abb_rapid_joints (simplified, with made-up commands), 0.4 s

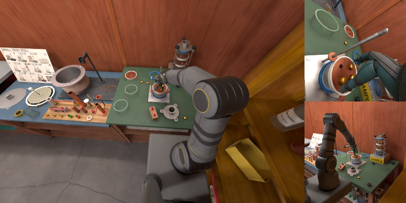R joints -10 14 9 116 -18 12 -1, 505 141 117, 11 -18 -98, 86 51 0, 77, tips 13 -6 105, 18 84 106, 3 84 106. Torso joints 508. Base. Camera 9 163 667, 54 3 -84, 6 -100 0
MoveAbsJ [-9.5,14.2,9.0,115.5,-17.9,12.3,-0.8], v10, fine, tool0;
g_MoveTo 77.0;
Set_thumb [12.8,-5.6,104.7];
Set_index [17.7,83.9,105.7];
Set_middle [3.5,84.1,105.5];
Set_torso [508.1];
Set_base [0.0,0.0,0.0];

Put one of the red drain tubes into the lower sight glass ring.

MoveAbsJ [-8.7,13.4,9.9,115.1,-16.9,13.6,-1.7], v20, fine, tool0;
g_MoveTo 76.4;
Set_thumb [13.0,-4.9,104.7];
Set_index [17.6,83.2,105.7];
Set_middle [3.5,84.3,105.5];
Set_base [0.1,0.0,0.0];
